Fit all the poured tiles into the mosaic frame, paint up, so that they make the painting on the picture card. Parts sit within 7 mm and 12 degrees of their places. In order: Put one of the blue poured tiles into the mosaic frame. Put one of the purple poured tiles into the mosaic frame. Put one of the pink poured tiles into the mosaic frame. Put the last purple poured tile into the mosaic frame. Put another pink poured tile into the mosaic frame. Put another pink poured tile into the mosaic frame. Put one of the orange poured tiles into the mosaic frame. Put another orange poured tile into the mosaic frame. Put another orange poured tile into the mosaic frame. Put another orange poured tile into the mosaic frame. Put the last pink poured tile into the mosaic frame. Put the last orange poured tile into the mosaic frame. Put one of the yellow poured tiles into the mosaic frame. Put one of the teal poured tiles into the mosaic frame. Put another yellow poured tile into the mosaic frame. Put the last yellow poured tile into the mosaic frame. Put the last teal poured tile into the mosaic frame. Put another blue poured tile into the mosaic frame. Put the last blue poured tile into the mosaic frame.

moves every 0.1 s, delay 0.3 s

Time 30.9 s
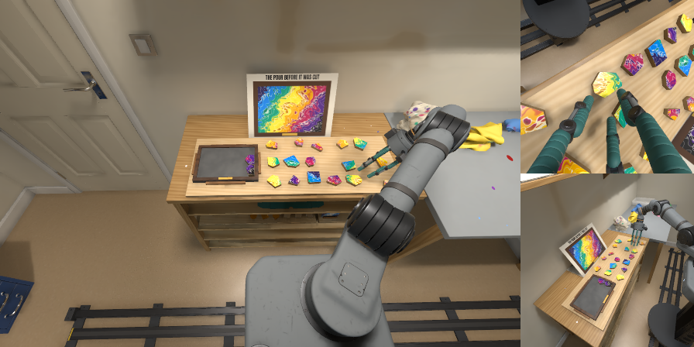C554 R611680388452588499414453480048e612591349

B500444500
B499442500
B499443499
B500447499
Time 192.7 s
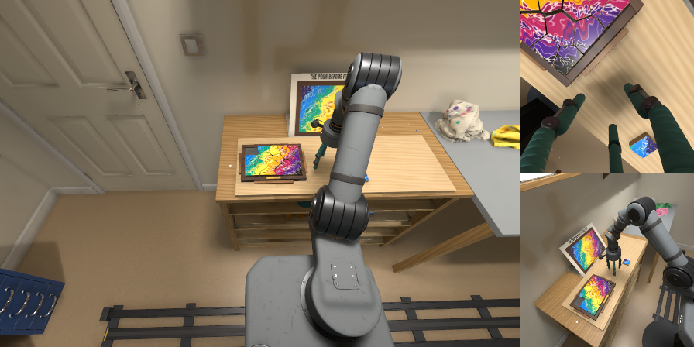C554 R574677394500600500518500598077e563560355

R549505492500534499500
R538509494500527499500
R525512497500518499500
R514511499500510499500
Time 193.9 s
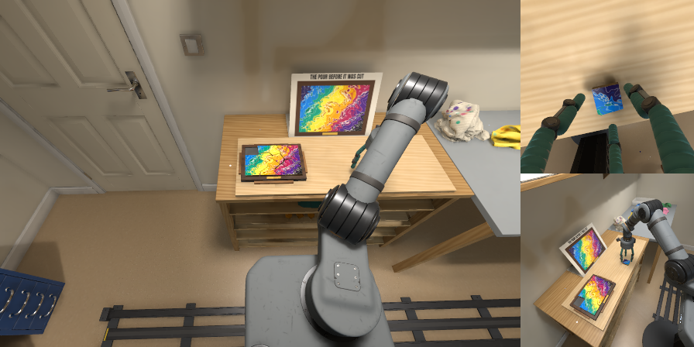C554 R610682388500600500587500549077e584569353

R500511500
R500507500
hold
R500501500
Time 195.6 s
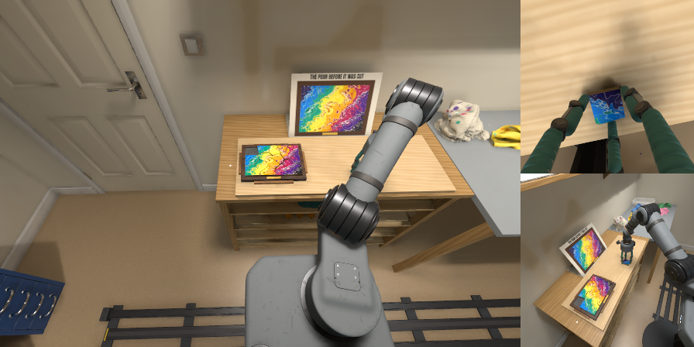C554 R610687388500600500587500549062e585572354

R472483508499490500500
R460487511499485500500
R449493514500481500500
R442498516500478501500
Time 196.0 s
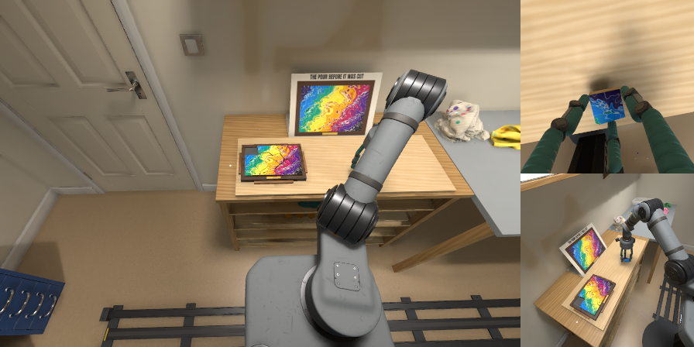C554 R603678390500600500582499558062e578565353

R440500517499477501500
R440501517500477501500
R440500516500478500500
R440499516500478500500
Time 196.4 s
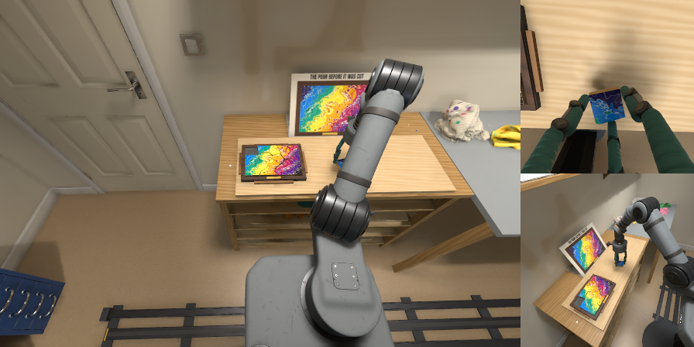C554 R582676396500600500563500578062e562562357

R439500517500477501500
R440501517500477501500
R440500517501477501500
R440500516501477501500
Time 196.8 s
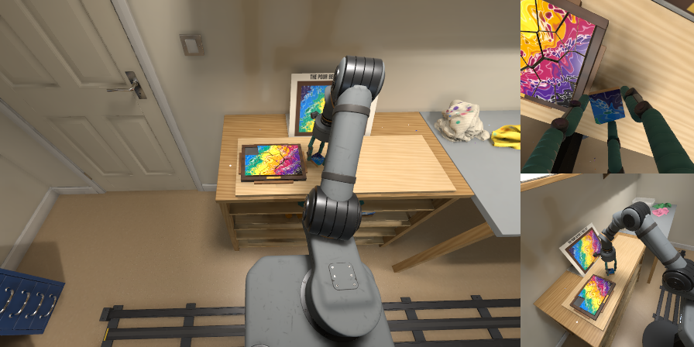C554 R555676403501600500532500595062e545563361

R440500516500477501500
R440500517500478501500
R440501517501478500500
R441501517501478500500
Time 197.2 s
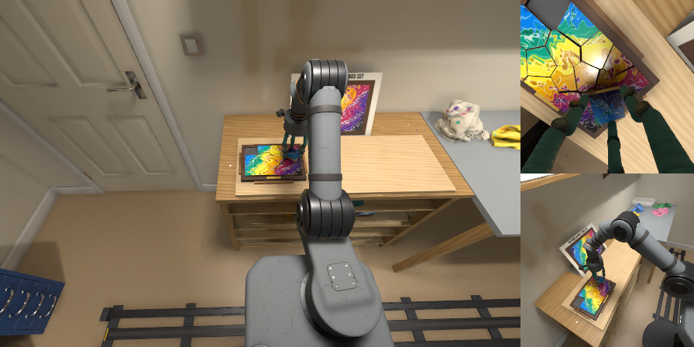C554 R527676410500600500496500600062e528568364

R446502515501480501500
R455505513501483501500
R469507510501488501500
R481508507501493501500
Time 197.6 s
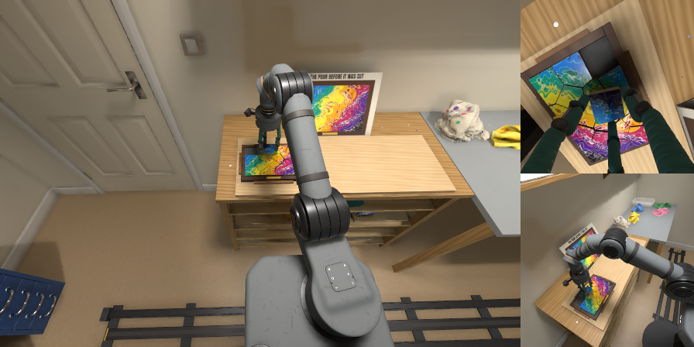C554 R498677418501600499460501591062e513579366

R491505504501497501500
hold
R500500500
R501500500500500500500
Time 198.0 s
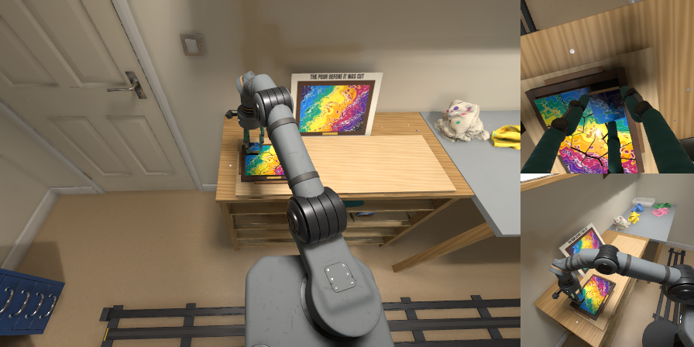C554 R488680421500600500448500585062e507588367

hold
R500502500
R499504499
R499505500
R499505500
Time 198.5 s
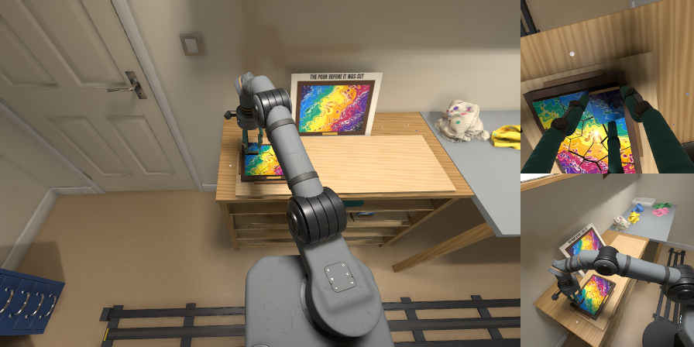C554 R488680421500600500448500585062e507588368

R500505500
R500504500
R500503500
R501502500
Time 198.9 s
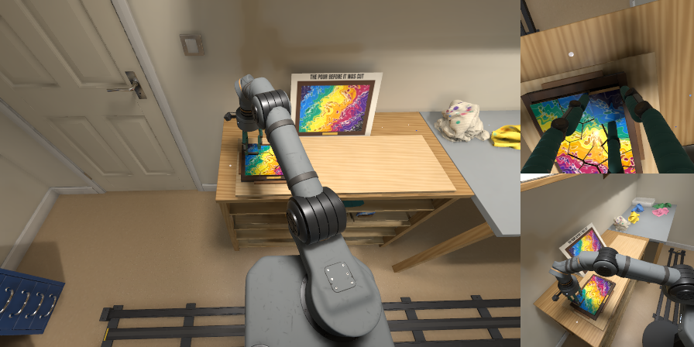C554 R488682421500600500448500585062e506589368

R501502500
hold
R500501500
hold
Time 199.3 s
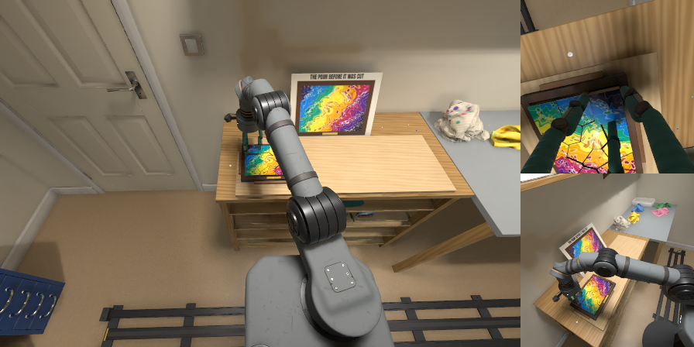C554 R488683421500600500448500585062e506589368

hold
hold
R500500500500500500538
hold
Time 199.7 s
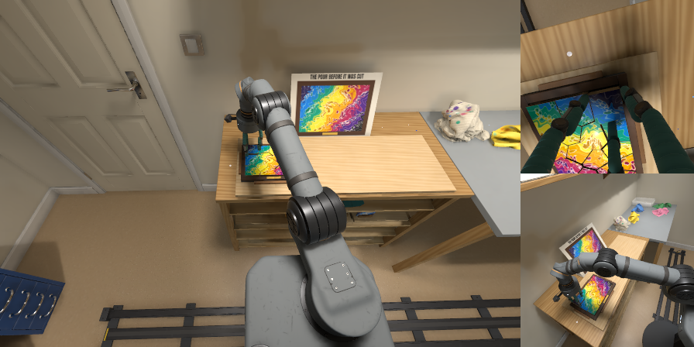C554 R488684421500600500448500585062e506590368

hold
hold
hold
hold
hold
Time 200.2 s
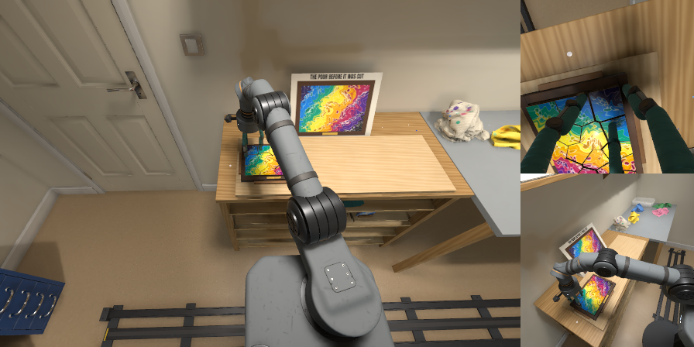C554 R488684421500600500448500585084e506590368

hold
R500495500
R500485500
R502482498500502500500
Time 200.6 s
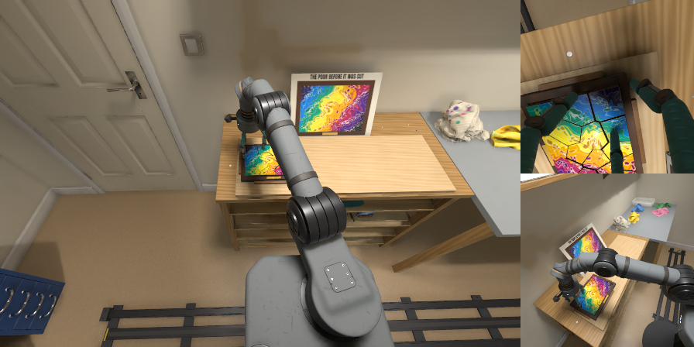C554 R488684421500600500448500585100e506590368

R506487495500506500500
R513489491501512500500
R521484486502519500500
R528477480502526501500
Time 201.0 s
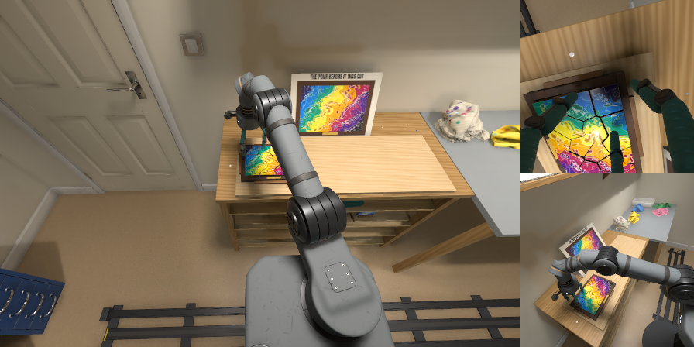C554 R489678420500600501450499587100e507584367

R533473476503531501500
R536472475503534501500
R536472474502535502500
R536472474502535502500
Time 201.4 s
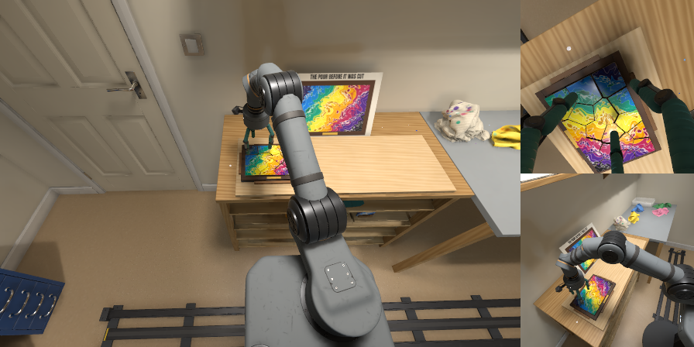C554 R499670413499600505481495598100e515565359

R536472474502534502500
R534474476502532502500e520475469
R530477479501528502500
R524482484500522502500
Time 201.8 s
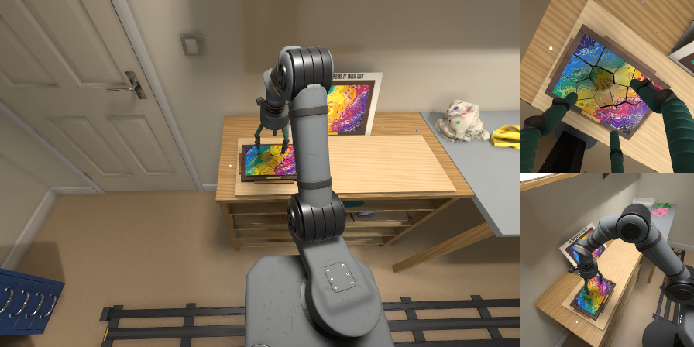C554 R515657402499599511535490593100e524549344

R516488490500515502500
R508494494499508501500
hold
hold
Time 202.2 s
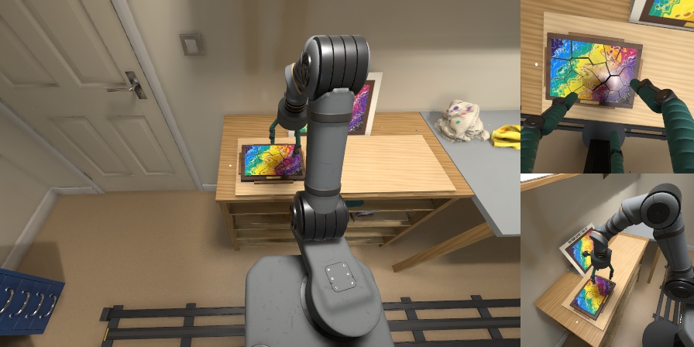C554 R527648394499599515568490573100e530542334

hold
hold
hold
hold
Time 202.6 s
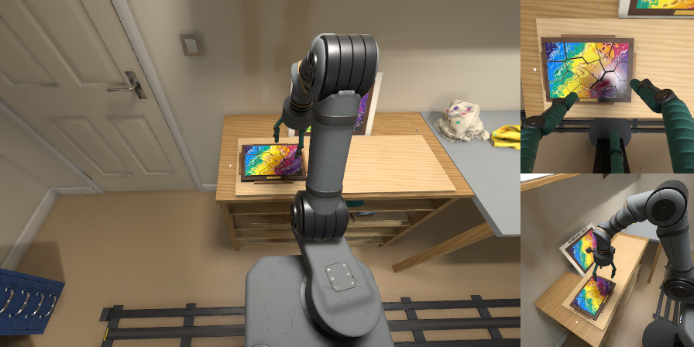C554 R529647393499599514571491570100e530542333

hold
hold
hold
hold
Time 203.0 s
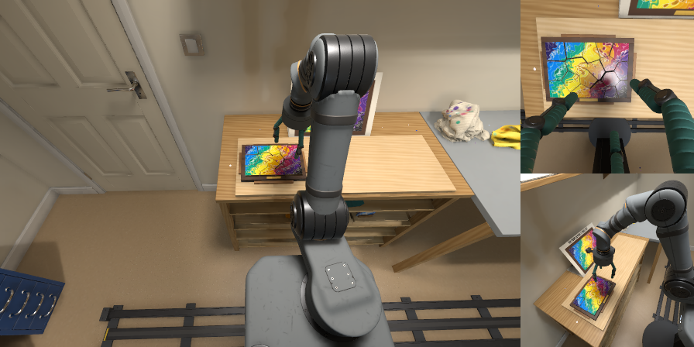C554 R528647393499599514571491570100e530542334

hold
hold
hold
hold
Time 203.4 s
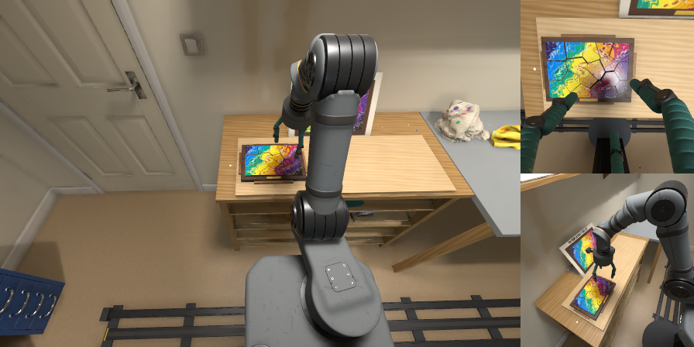C554 R528647393499599514571491570100e530542334

done
